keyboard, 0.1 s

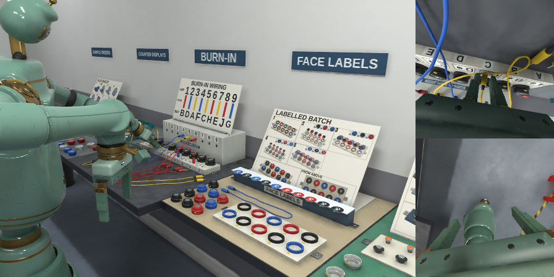R -221 371 731, -1 100 0, -20 0 -98, 110. L -256 483 1574, 54 70 47, -66 0 75, 21. Base. Camera 528, 0 28 96, 100 1 0

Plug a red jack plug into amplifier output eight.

L> a5 r7 s4 k1
